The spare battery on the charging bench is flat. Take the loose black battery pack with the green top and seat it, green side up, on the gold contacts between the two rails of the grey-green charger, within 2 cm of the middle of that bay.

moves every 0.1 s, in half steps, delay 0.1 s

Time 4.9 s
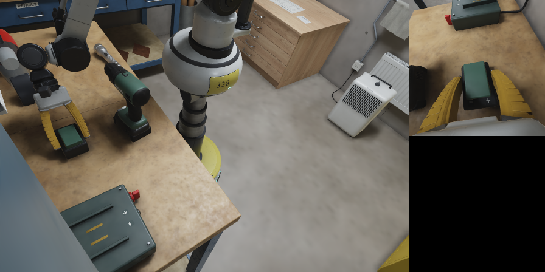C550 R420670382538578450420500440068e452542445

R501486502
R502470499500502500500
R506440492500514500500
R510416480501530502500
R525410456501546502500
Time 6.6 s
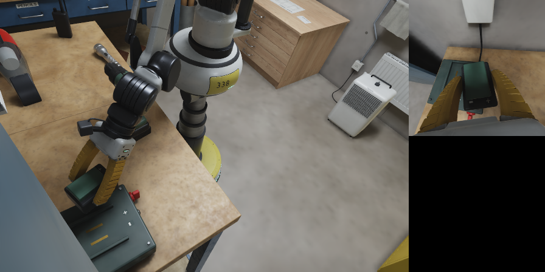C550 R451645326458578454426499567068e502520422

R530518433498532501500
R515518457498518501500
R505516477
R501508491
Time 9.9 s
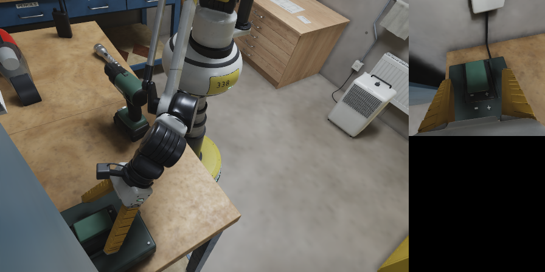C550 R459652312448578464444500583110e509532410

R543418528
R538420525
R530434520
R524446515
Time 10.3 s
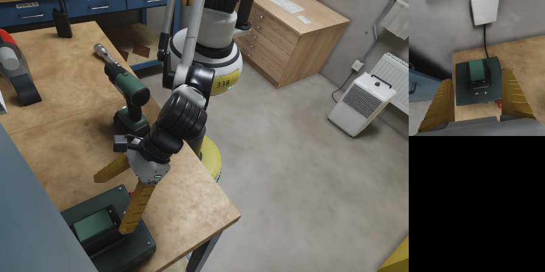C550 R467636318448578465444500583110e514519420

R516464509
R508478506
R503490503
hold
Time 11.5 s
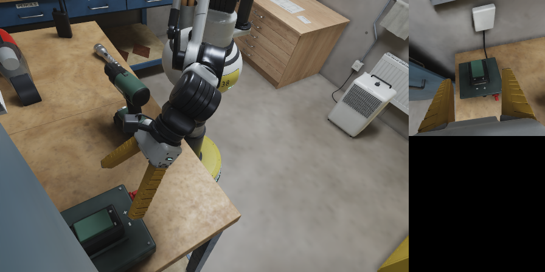C550 R471627321448578465444500583110e517513426

hold
hold
hold
hold
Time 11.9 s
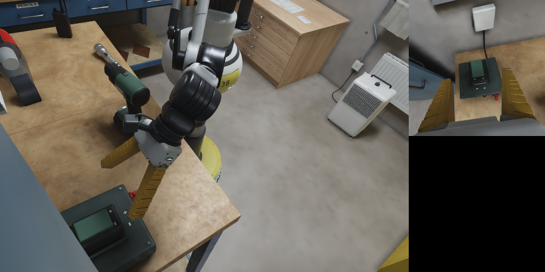C550 R471627321448578465444500583110e517513426

done
